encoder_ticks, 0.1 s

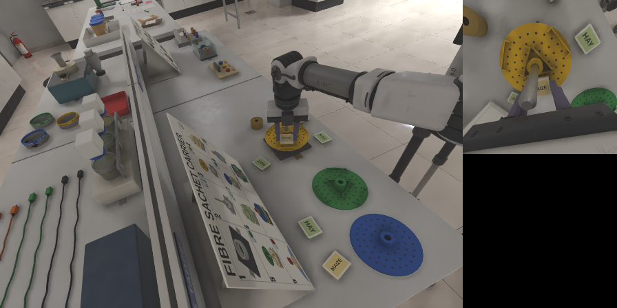R joints -24 101 95 108 81 82 37, 660 -236 73, 0 -1 -100, -87 49 0, 41. Torso joints 595. Base. Camera 955 234 563, -16 -70 -70, -92 37 -16
1771,3197,3130,3272,2966,2977,2474,41,595,0,0,2048

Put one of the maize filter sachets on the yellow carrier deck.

1772,3190,3140,3273,2976,2970,2472,39,595,0,0,2048
